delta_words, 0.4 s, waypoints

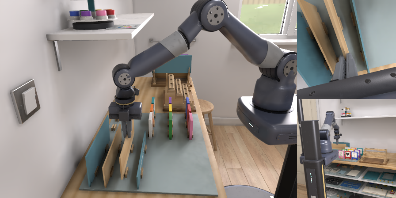R -89 447 698, 0 100 -1, 100 0 -8, 4. Base. Camera 581, -1 40 91, 100 2 0

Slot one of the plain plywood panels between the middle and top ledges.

R right 90 up 60 near 9 close 4 B500500500
